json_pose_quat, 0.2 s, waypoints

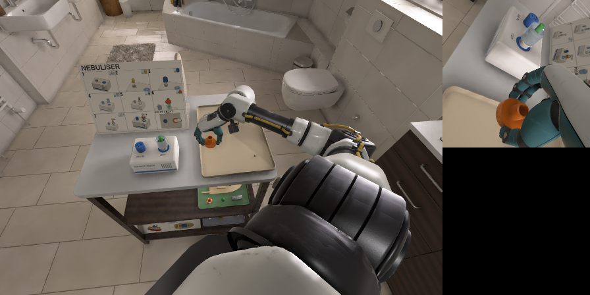R 408 -389 108, 0 0 -100, 77 63 0, 39, tips 15 17 124, 23 71 125, 6 72 125, -10 41 57, -22 40 52. Base. Head -47 52. Camera 40 -62 701, 42 -45 -79, -73 -68 0
{"arm": {"position": [0.408, -0.389, 0.108], "rotation": [0.001, 0.429, 0.903, 0.000], "gripper": 0.039, "thumb": [0.015, 0.017, 0.124], "index": [0.023, 0.071, 0.125], "middle": [0.006, 0.072, 0.125], "ring": [-0.010, 0.041, 0.057], "little": [-0.022, 0.040, 0.052]}, "base": [0.000, 0.000, 0.000], "head": [-0.820, 0.906]}

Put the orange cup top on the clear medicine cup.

{"arm": {"position": [0.444, -0.372, 0.147], "rotation": [0.001, 0.324, 0.946, 0.001], "gripper": 0.025, "thumb": [0.016, 0.035, 0.121], "index": [0.022, 0.063, 0.124], "middle": [0.006, 0.063, 0.123], "ring": [-0.010, 0.042, 0.056], "little": [-0.021, 0.041, 0.052]}}
